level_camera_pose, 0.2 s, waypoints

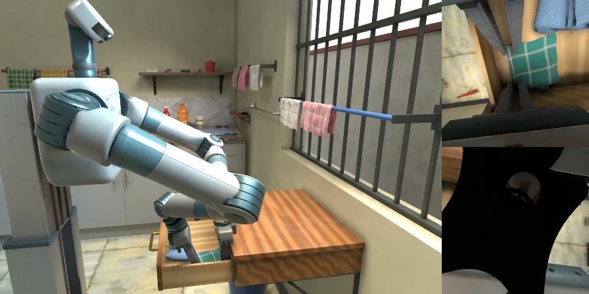R -86 637 873, 35 93 6, 16 1 -99, 17. L 11 640 889, 5 100 1, -16 0 99, 17. Base. Camera 1372, 0 23 97, 100 1 0
R478659468535593506516501401017 L503660472505600501484500599017 B500500500

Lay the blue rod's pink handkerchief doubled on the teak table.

R478658467535593506516500401017 L503658471506600501484500599017
